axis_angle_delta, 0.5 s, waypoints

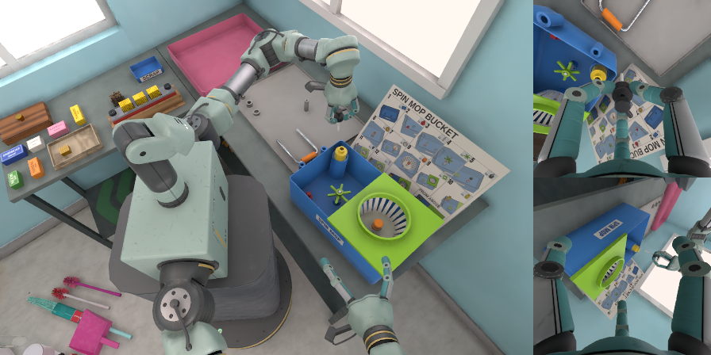R 405 -159 254, -4 85 -53, 11 53 84, 142, tips 0 -82 147, 71 41 147, -71 41 147. L 462 330 261, 10 3 -99, -18 98 1, 24, tips 0 20 146, 17 -10 146, -17 -10 146. Base. Camera 248 -305 984, -3 51 -86, 100 -6 -8

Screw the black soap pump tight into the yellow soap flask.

right position: 0.0 -0.1 0.0
left position: 1.2 -6.3 -0.3; rotation: -0.17 0.36 0.92 16.6; gripper: 1.0; thumb: 0.0 -1.4 -0.7; index: -1.7 1.1 -1.0; middle: 1.7 1.1 -1.0
base: 0.0 0.0 0.0
